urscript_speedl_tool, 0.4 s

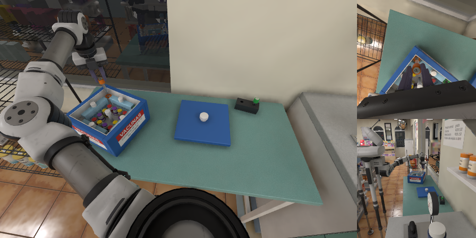R -339 406 570, -4 99 10, 92 -1 39, 22. Base. Head 8 50. Camera 600, 0 77 64, 100 0 0

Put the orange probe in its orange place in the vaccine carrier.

speedl(in_tool([-0.001, -0.001, 0.038, 0.00, 0.00, 0.00]), a=5)
rq_move(221)
set_base([0.000, 0.000, 0.000])
set_head([0.00, 0.00])
